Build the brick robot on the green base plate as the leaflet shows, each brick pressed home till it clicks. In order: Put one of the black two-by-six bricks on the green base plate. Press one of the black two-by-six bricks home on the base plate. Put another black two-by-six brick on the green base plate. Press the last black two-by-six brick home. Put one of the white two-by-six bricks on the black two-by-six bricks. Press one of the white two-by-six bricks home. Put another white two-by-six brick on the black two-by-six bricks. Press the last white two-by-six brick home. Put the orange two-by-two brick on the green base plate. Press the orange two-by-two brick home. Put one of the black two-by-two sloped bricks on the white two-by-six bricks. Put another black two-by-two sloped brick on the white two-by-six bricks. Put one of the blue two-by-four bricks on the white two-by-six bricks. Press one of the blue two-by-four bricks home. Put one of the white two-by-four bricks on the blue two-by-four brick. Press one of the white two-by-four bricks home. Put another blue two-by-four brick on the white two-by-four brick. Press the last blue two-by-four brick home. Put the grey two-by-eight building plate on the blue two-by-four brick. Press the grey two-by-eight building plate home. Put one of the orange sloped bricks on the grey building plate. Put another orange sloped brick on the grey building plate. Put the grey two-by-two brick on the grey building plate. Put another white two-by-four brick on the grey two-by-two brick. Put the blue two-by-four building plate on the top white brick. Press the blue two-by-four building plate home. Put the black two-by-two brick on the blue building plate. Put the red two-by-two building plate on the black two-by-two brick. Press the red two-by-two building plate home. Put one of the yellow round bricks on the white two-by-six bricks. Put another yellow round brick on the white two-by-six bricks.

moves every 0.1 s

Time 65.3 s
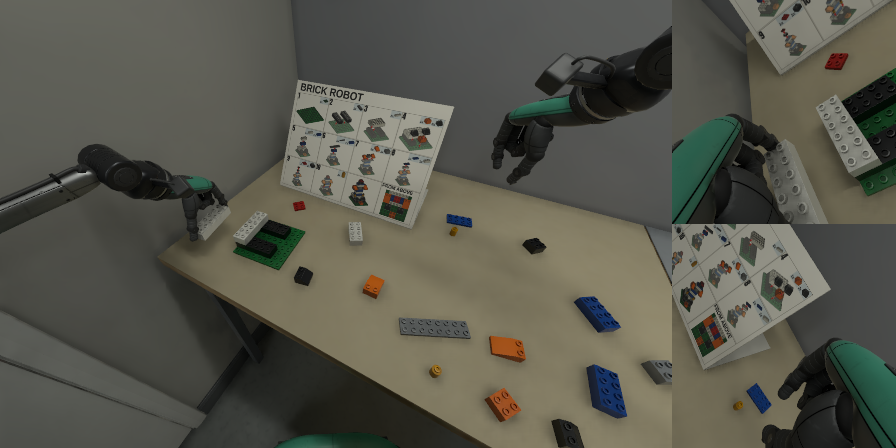C545 R574560341501600500487500599015t515525625i515568625m506544575r490540567l478539560e625532251 L430600354500600500468500405065t515510624i515403626m506456565r490459558l479459553e381550255 E498540

L546488501500504500500
L548495500499504500500
L545500500499504500500m500499499r500499499l500499499
L540505500500503500500e514505518
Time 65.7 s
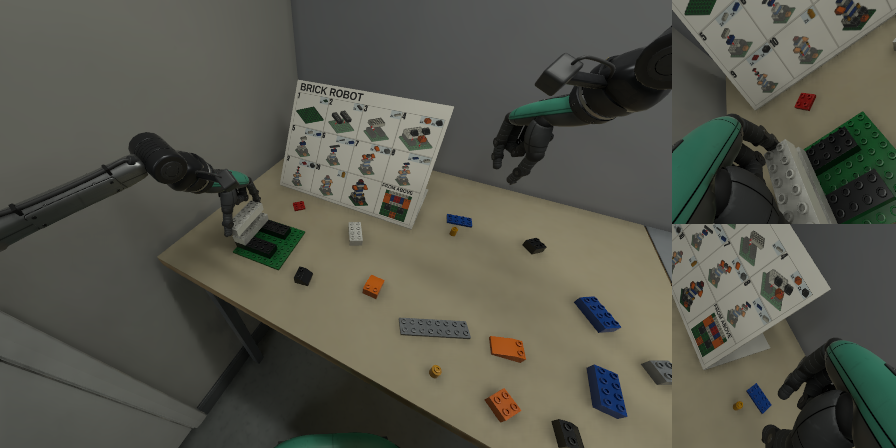C545 R574560341501600500487500599015t515525625i515568625m506544575r490540567l478539560e625532251 L449598354499600499462499407066t515510624i515403626m506456563r490459557l478458551e387553264 E498540

L531512500500502500500
L521515500500502500500r499498499
L511510500
L503504499
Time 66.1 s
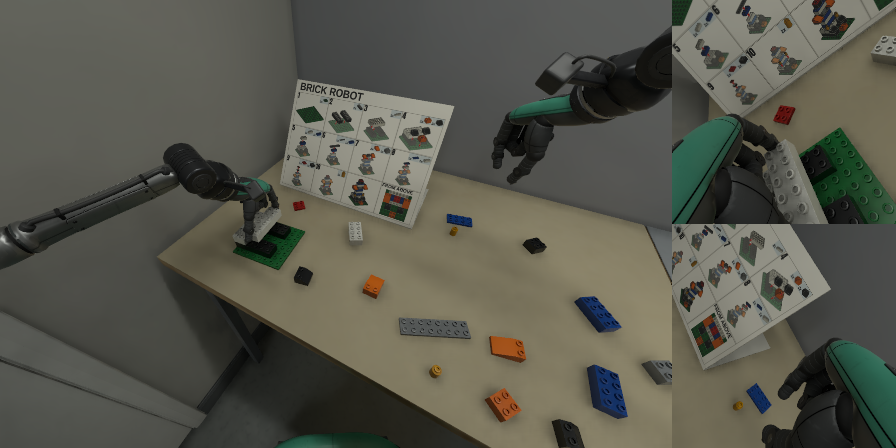C545 R574560341501600500487500599015t515525625i515568625m506544575r490540567l478539560e625532251 L457603354499600499461499408066t515510624i515403626m506455563r490457556l478458551e391555269 E498540

hold
hold
L496505501501500499500
L493511502
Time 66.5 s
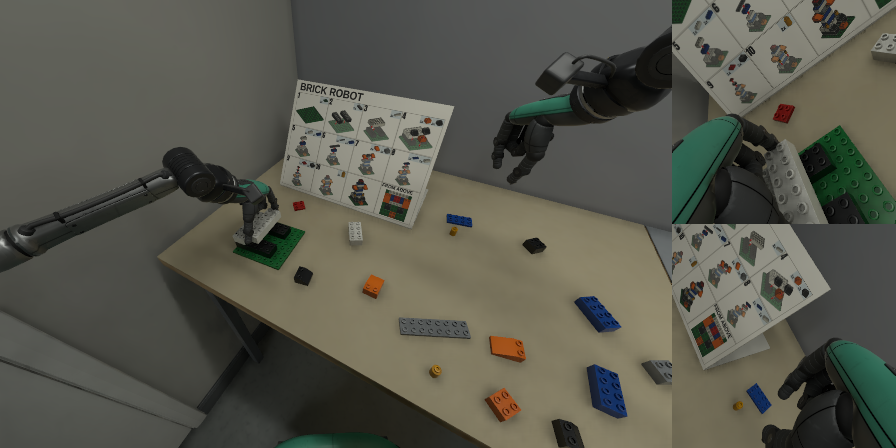C545 R574560341501600500487500599015t515525625i515568625m506544575r490540567l478539560e625532251 L456605354500600500461500408066t515510624i515403626m506455563r490457556l478458551e391555268 E498540

L493512502
L495510501
L497507500
L499504500
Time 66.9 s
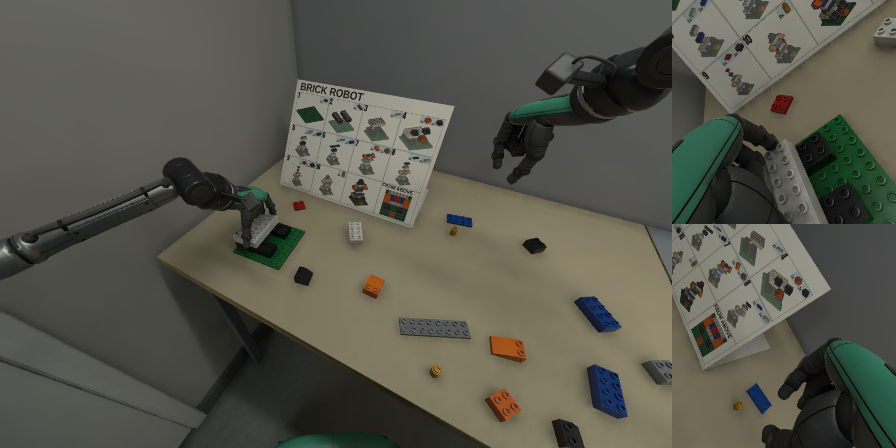C545 R574560341501600500487500599015t515525625i515568625m506544575r490540567l478539560e625532251 L455609355500600500461500408066t515510624i515403626m506455563r490457556l478458551e390557267 E498540

hold
hold
Lt501479504i501518502
Lt500493502i500506501
Lt500501500i500499500
Lt500501500i500499500
Lt500501500i500499500
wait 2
L500499500
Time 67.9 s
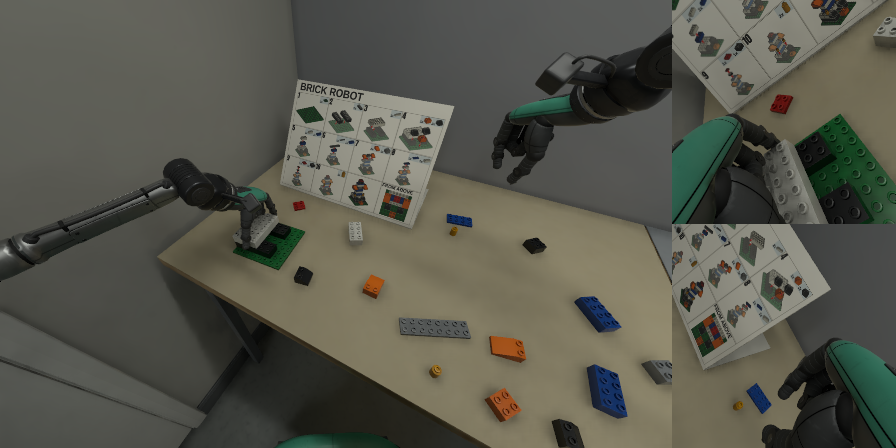C545 R574560341501600500487500599015t515525625i515568625m506544575r490540567l478539560e625532251 L455609355500600500461500408070t515513623i515399625m506455563r490457556l478458551e390557267 E498540

L500497500
L500487500
L499479500500499500500i500502500
L499484500500493500500t500499501i500498500m500501503r500501502l500501501
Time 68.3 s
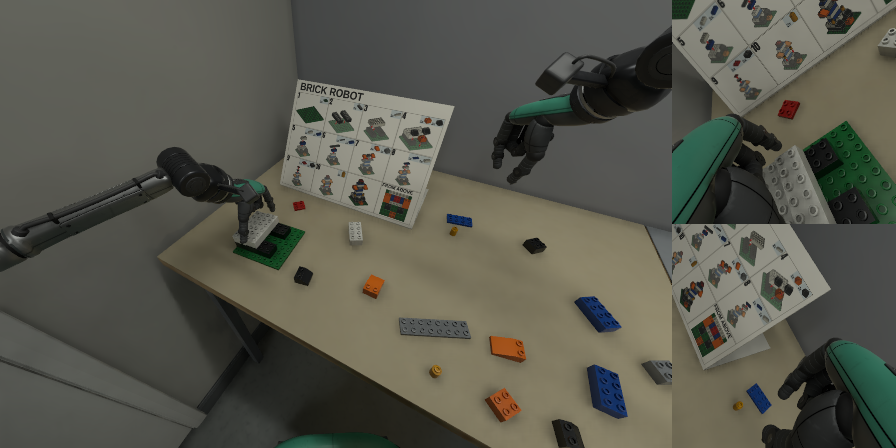C545 R574560341501600500487500599015t515525625i515568625m506544575r490540567l478539560e625532251 L454603355500600500462500407069t515512623i515401625m506455563r490457556l478458551e390555267 E498540

L501494499500486500500i500497499m500501507r501504503l501503503
L502499499500482500500i500496499m500501508r500501505l500502504
L500500499500479500500t500498501m500500506r500501504l501502506
L500500499500477501500m500500505r500499505e507501507
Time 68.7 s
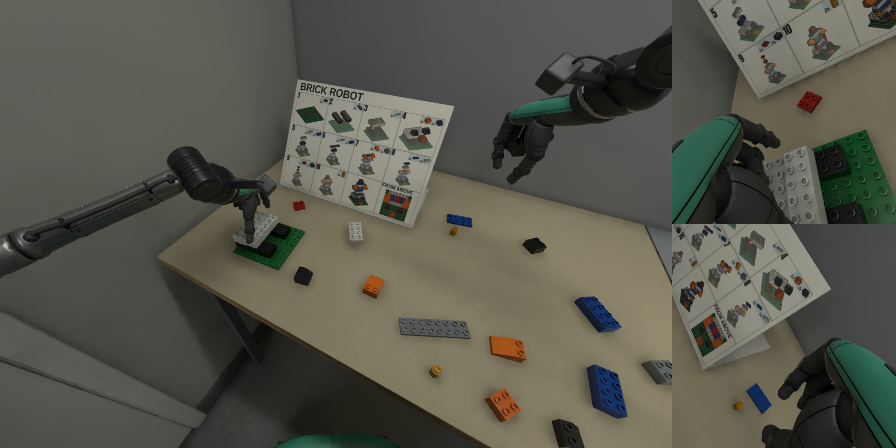C545 R574560341501600500487500599015t515525625i515568625m506544575r490540567l478539560e625532251 L454602354500600501491501400069t515510623i515396624m506456571r490459561l478461556e391556268 E498540

L501500499499476501500r500501505l501500504
L501499499500477500500l500500502
L501500499500478500500r500500502
L501500499500480500500r500500501l500500501
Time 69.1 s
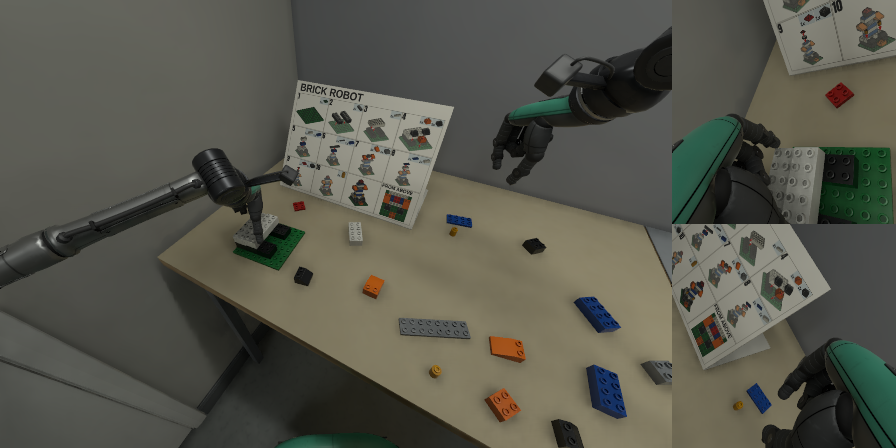C545 R574560341501600500487500599015t515525625i515568625m506544575r490540567l478539560e625532251 L455602354501600501525501403068t515510624i515396624m506457574r490460565l478461559e395558272 E498540

L500500499500483501500
L500500500500491501500
hold
hold
L500500499500500500500m500500501
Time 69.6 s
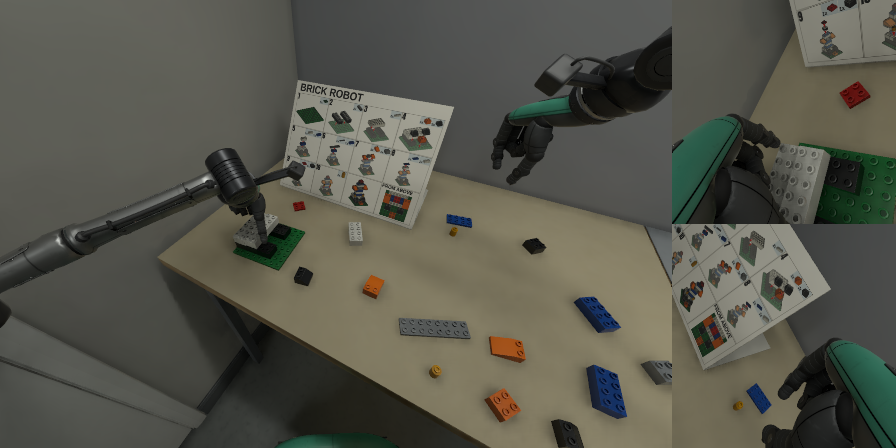C545 R574560341501600500487500599015t515525625i515568625m506544575r490540567l478539560e625532251 L455602354500600501537501407068t515510624i515396624m506457574r490460566l478461560e398559274 E498540

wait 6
L500499500t500496501i500506501
Lt500490501i500512501
Lt500487501i500515501
Lt500489500i500512500
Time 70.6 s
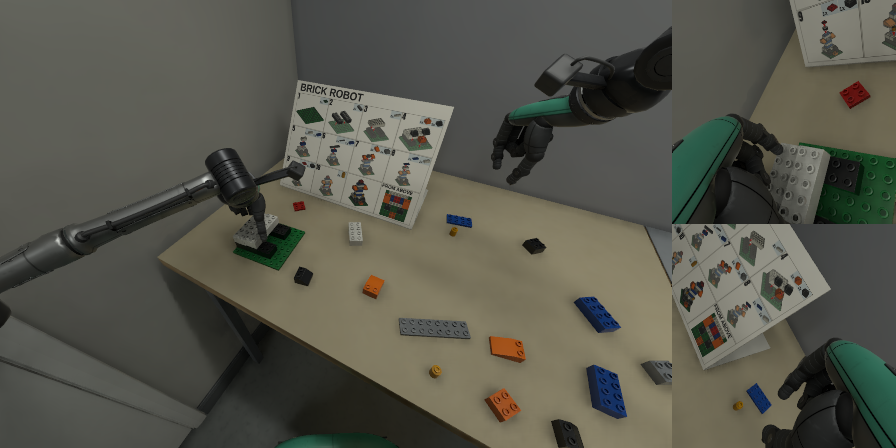C545 R574560341501600500487500599015t515525625i515568625m506544575r490540567l478539560e625532251 L455602354500600501537501407053t515501625i515408626m506457575r490460566l478461560e398559274 E498540

L500500500t500491499i500511500
Lt500491500i500511500
Lt500490500i500512500
Lt500489500i500512500
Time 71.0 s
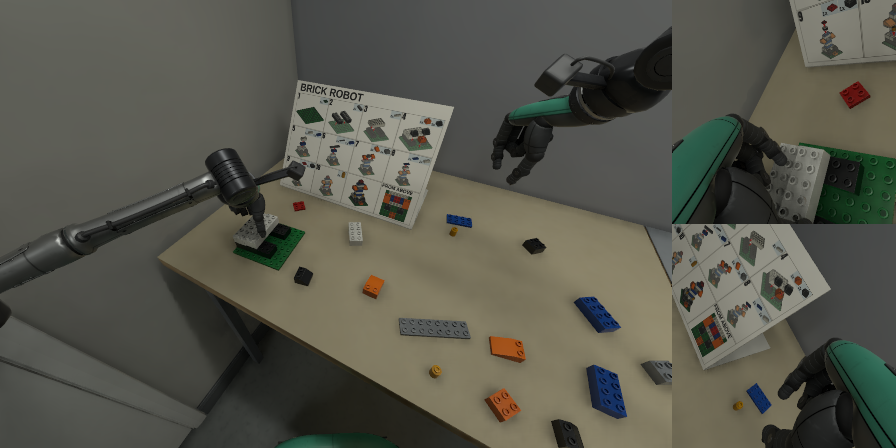C545 R574560341501600500487500599015t515525625i515568625m506544575r490540567l478539560e625532251 L455602354500600501536501407034t515489625i515423626m506457575r490460566l478461560e398559274 E498540

Lt500491500i500512500
Lt500491500i500513500
Lt500491500i501512500
Lt500489500i501506500
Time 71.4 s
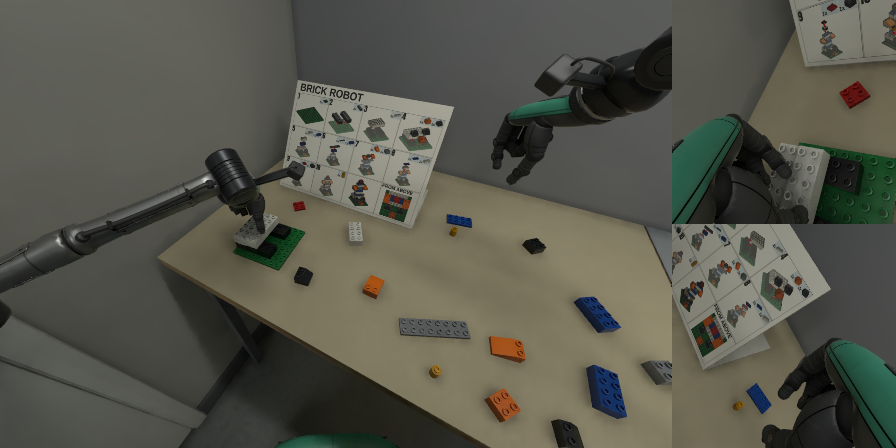C545 R574560341501600500487500599015t515525625i515568625m506544575r490540567l478539560e625532251 L455602354500600501536501407015t515478625i515438626m506457575r490460566l478461560e398559274 E498540

Lt500488500i501504500
Lt500497499i500505499
Lt500491497i501512496m500500498r500500498l501500498
Lt500496500i499500500m499500500r500500501l501500500
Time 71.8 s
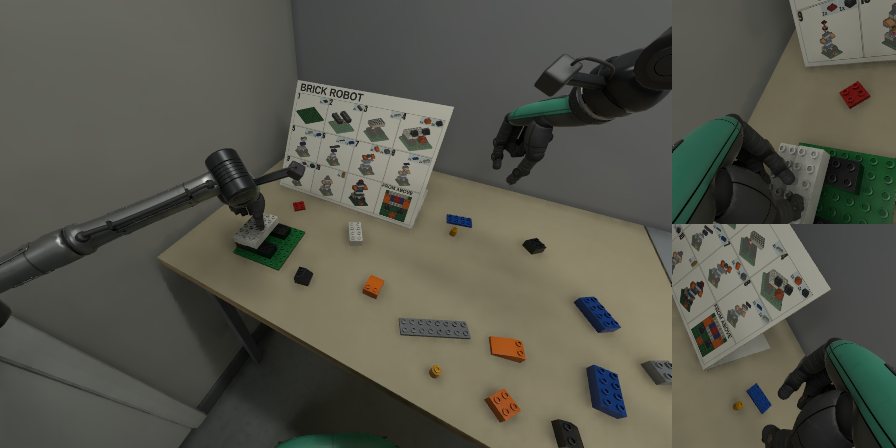C545 R574560341501600500487500599015t515525625i515568625m506544575r490540567l478539560e625532251 L455602354500600501536501407002t515468624i516446625m506457574r490460565l479461559e398559274 E498540

Lt501492498i501504498m500500499r500500499l500500499
Lt501487496i502510496m500500497r500499498l500499498
Lt500502501i500497501m500500501r500500501l500500501
L499501500499500500500t499504502i498493502m500500501
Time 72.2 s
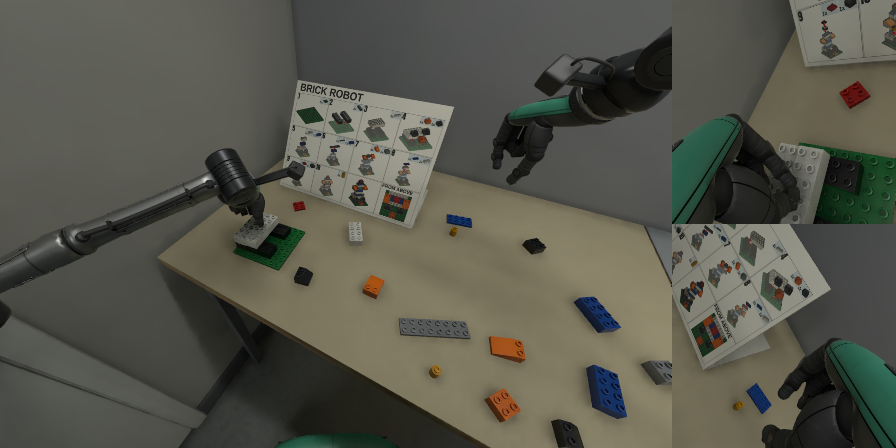C545 R574560341501600500487500599015t515525625i515568625m506544575r490540567l478539560e625532251 L455602354500600501536501407000t516460622i517450623m506456572r490459564l479460558e398559274 E498540

L499502500498499500500m500500502r500500502l500500502
L500503500
L500504500500500500500
L500506499i500499500
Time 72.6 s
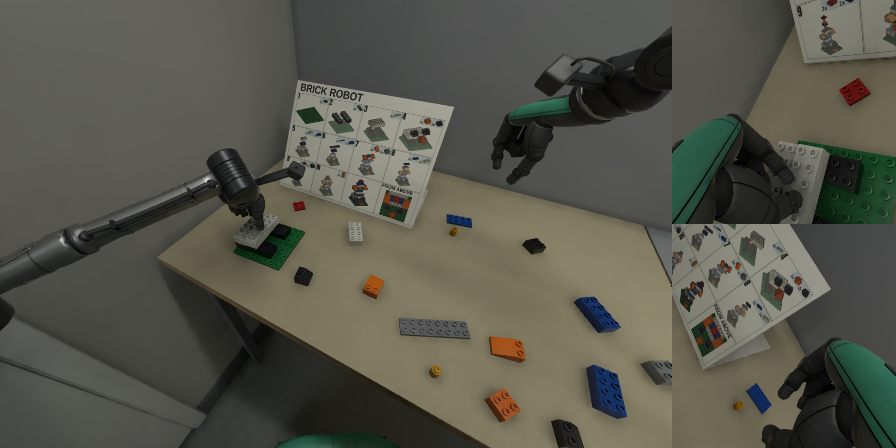C545 R574560341501600500487500599015t515525625i515568625m506544575r490540567l478539560e625532251 L455604354500600500537500407000t515465625i516443625m506456574r490460566l479461560e399560274 E498540

L500508499i500499501
L499510499
L499512499t500499500i500498501
L500515499
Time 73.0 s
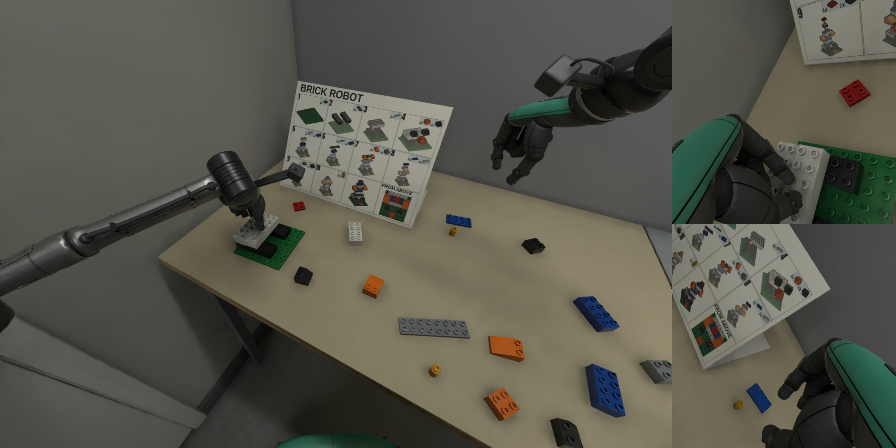C545 R574560342501600500487500599015t515525625i515568625m506544575r490540567l478539560e625532251 L455604355500600501537501407000t515465625i516443625m506456574r490460566l479460560e399560275 E498540

L499516499
L500517499i499497501
L499520499i499497501
L499522499i499496501
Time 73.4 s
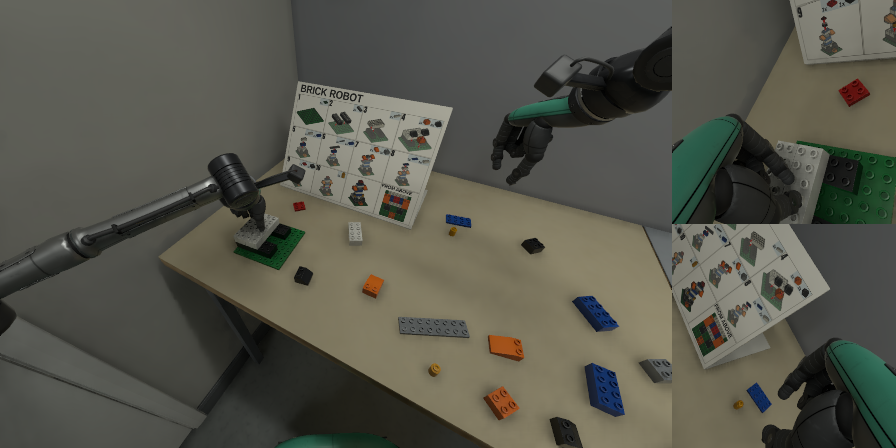C544 R574560342501600501487500599015t515525625i515568625m506544575r490540567l478539560e625532252 L455605355501600502537501407000t515465624i516443625m506456574r490460566l479460560e399561275 E498540

L499502503499500500500t500499500
hold
hold
L500502499t501500500i500501500
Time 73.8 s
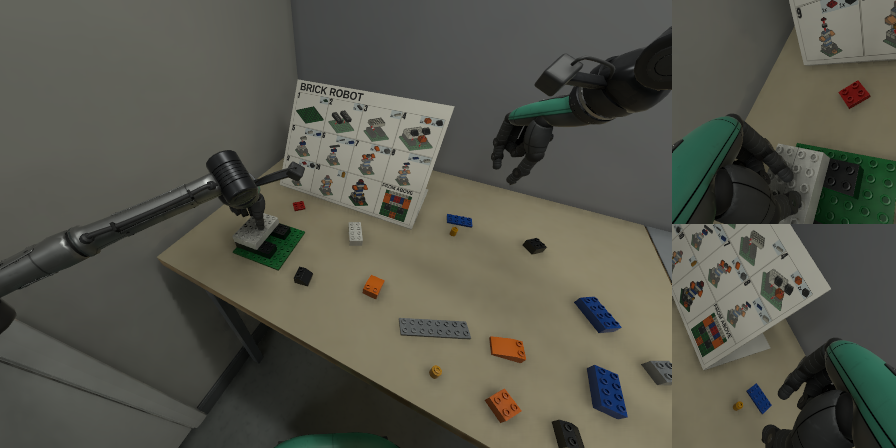C545 R574560341501600500487500599015t515525625i515568625m506544575r490540567l478539560e625532250 L455604355501600501537500407002t514465625i515440626m506456574r490460566l479460560e399560274 E498540

hold
hold
L503491498500501500500t501503500i500499499
L508482494500503500500t501509500i500494499
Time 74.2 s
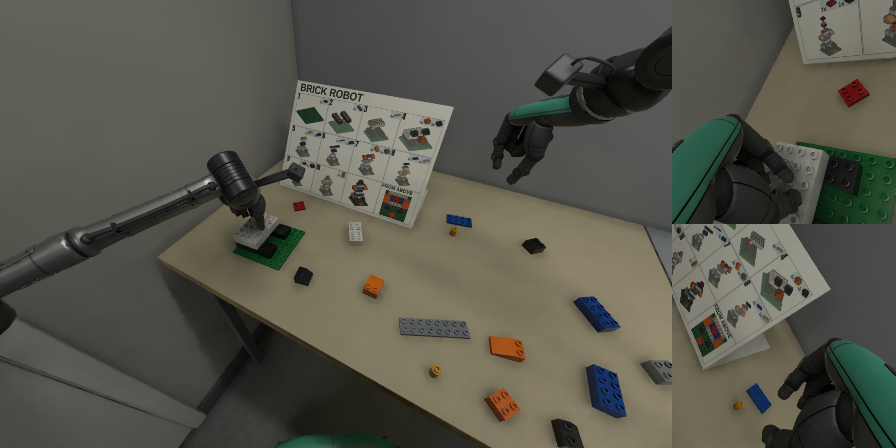C545 R574560341501600500487500599015t515525625i515568625m506544575r490540567l478539560e625532251 L455603354501600500537500407000t515464624i516441626m506456574r490460566l479460560e399560274 E498540

L519482485501508500500t500514500i499488500
L529489476500513500500t499516500i499483500
R500500499 L536495471500515500500
L540498469500516500500e504501503
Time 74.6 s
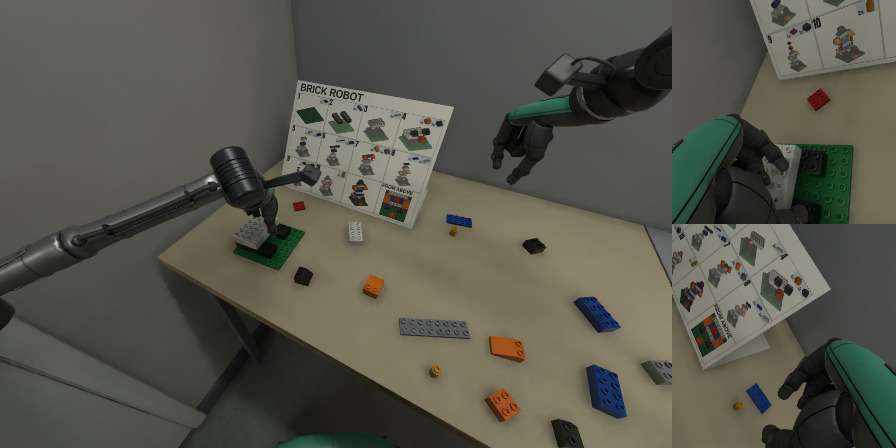C545 R574560341501600500487500599015t515525625i515568625m506544575r490540567l478539560e625532251 L467598346501600501521501402024t515480624i515425625m506456574r490460566l479460560e399560275 E498540

L541500468500517500500i500498500e506501505
L540499469500517500500e509503505
L540500468499516500500e511505506
L540501468499516499500e513505507
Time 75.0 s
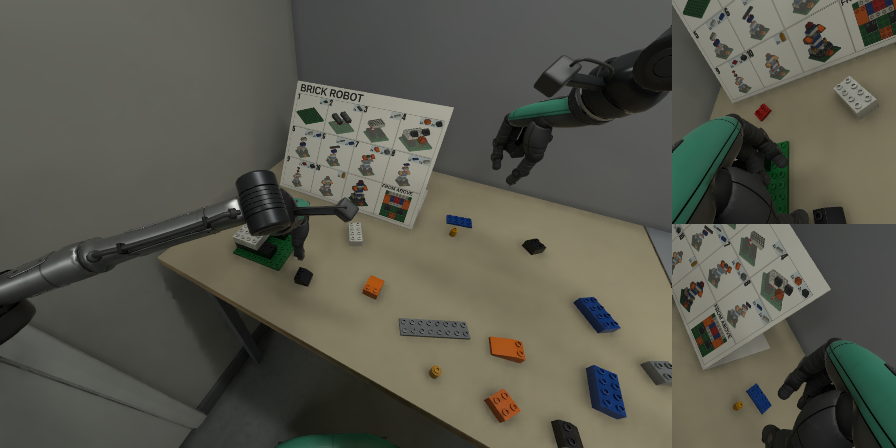C545 R574560342501600500487500599015t515525625i515568625m506544575r490540567l478539560e625532251 L485598332500600501495501400028t514483624i515423625m506456574r490460566l479460560e403561277 E498540

L540502468500516499500
L540502468500516500500
L540501468500516500500
L540502468499516499500
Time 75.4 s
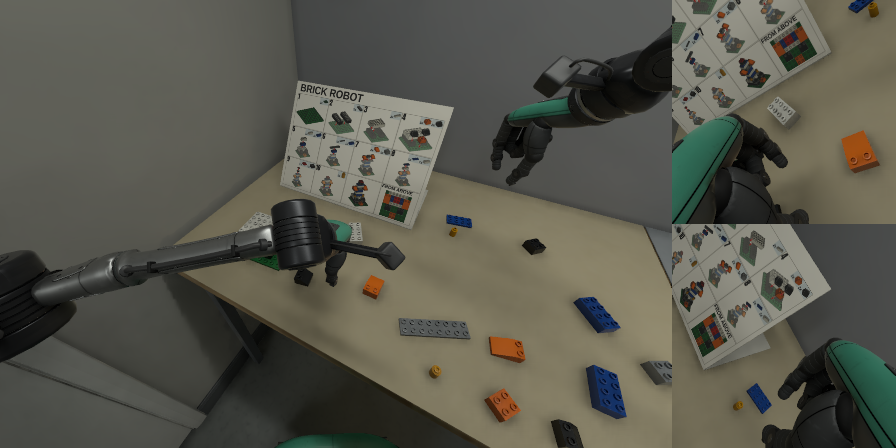C545 R574560341501600500487500599015t515525625i515568625m506544575r490540567l478539560e625532251 L503599318500600501471501404028t514483624i515423625m506456574r490460566l479460560e411565281 E498540

L540502469499516499500e523504510
L540502469500516500500e525503511
L540502469500517500500e527504509
L540503468500517499500e528505508
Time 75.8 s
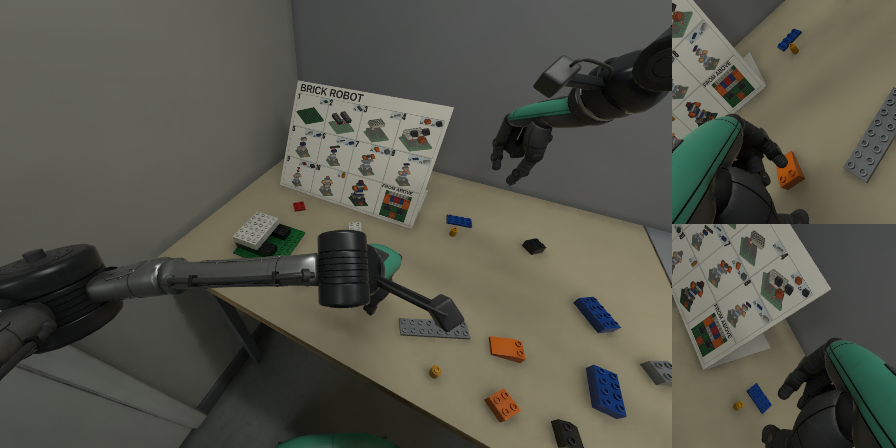C545 R574560341501600500487500599015t515525625i515568625m506544575r490540567l478539560e625532251 L520600304500600500448500414028t514483624i515423625m506456574r490460566l479460560e422567285 E498540

L540503468500516499500
L539503468500516499500
L539503469500516499500
L540504468500516500500
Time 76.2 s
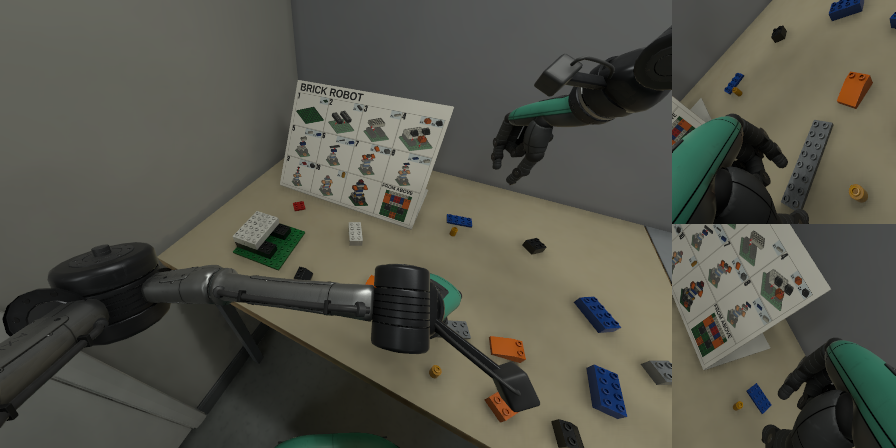C545 R574560341501600500487500599015t515525625i515568625m506544575r490540567l478539560e625532251 L538602290501600500429501430028t514483624i515423625m506456574r490460566l479460560e437568288 E498540

L540504469500516500500
L539505469500516499500e534500500
L536506471500515499500e531499498
L532507474500514499500e528500496
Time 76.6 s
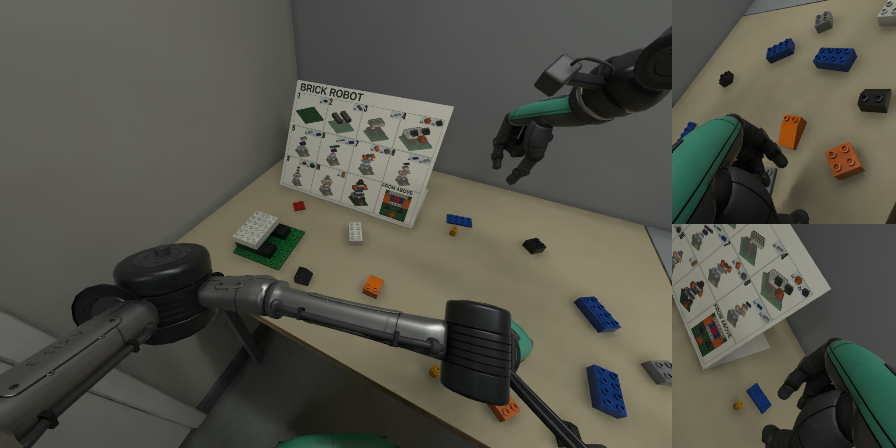C545 R574560341501600500487500599015t515525625i515568625m506544575r490540567l478539560e625532251 L555604277500600500414500449028t514483624i515423625m506456574r490460566l479460560e452569288 E498540

L527511479499512499500
L521513484499509499500e516510492
L511508491e508510493
hold
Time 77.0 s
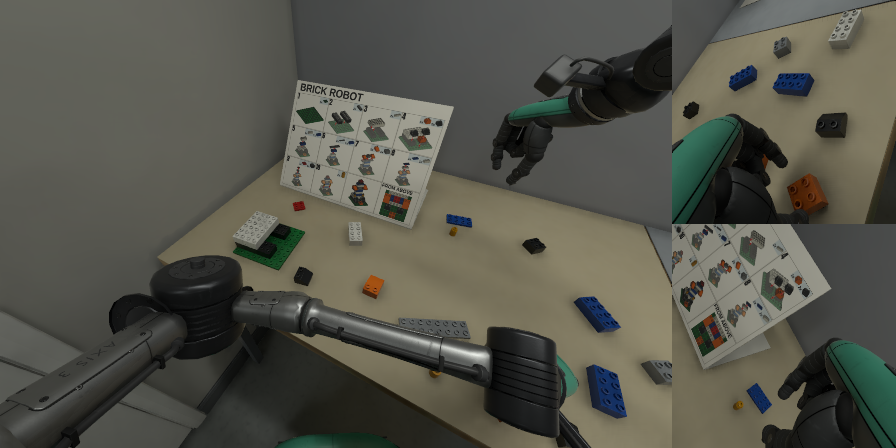C545 R574560341501600500487500599015t515525625i515568625m506544575r490540567l478539560e625532251 L565609270501600499408500461028t514483624i515423625m506456574r490460566l479460560e460571285 E498540

hold
hold
hold
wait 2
L499500501
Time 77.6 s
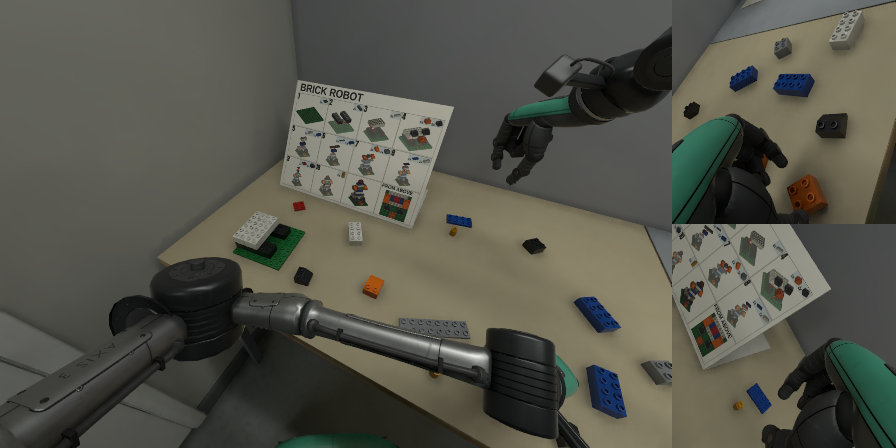C545 R574560341501600500487500599015t515525625i515568625m506544575r490540567l478539560e625532251 L565609270501600499408501461028t514483624i515423625m506456574r490460566l479460560e460571285 E498540

hold
L500500500
hold
hold
L499508499501501501500e498510494
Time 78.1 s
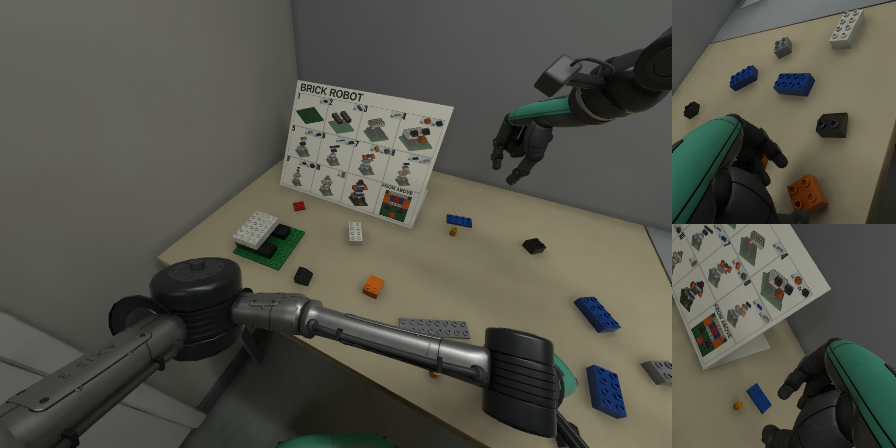C545 R574560341501600500487500599015t515525625i515568625m506544575r490540567l478539560e625532251 L565609270501600499408501461028t514483624i515423625m506456574r490460566l479460560e460572285 E498540

L498517498501502501500e497518489
L498518499e496517489
L499513500e497513491
L500507500e499507494
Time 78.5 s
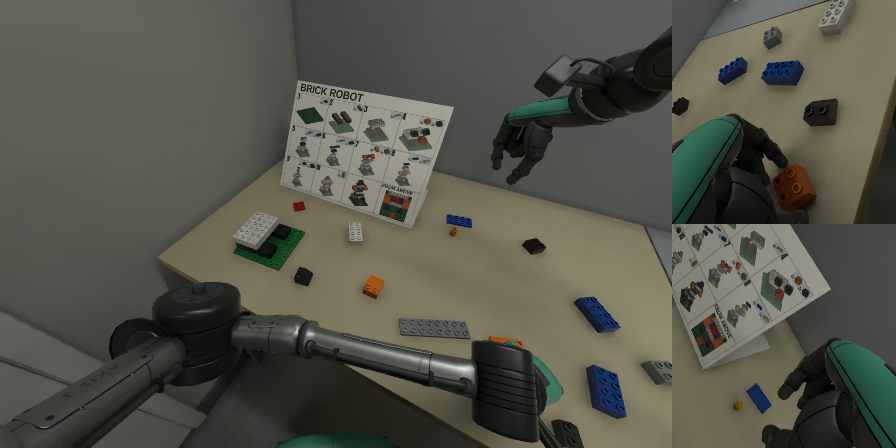C545 R574560341501600500487500599015t515525625i515568625m506544575r490540567l478539560e625532251 L564616270500600500407500462028t514483624i515423625m506456574r490460566l479460560e458578280 E498540

hold
hold
hold
Lt501494500i500505500
Lt501488500i500511500
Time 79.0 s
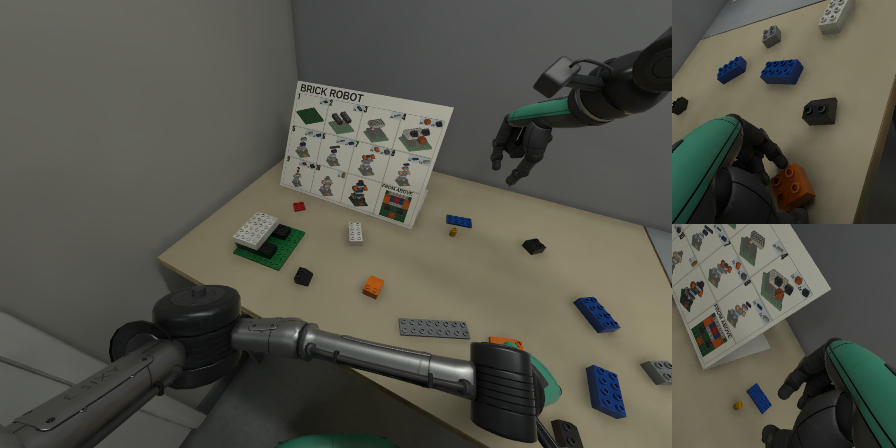C545 R574560342501600500487500599015t515525625i515568625m506544575r490540567l478539560e625532251 L564617270500600500407500462026t515482624i515424625m506456574r490460566l479460560e458579280 E498540

Lt500488500i500512500
Lt500493500
Lt500495498i501506498m500500499r500500499l500500499
Lt501486495i502514495m500500497r500500497l500500497
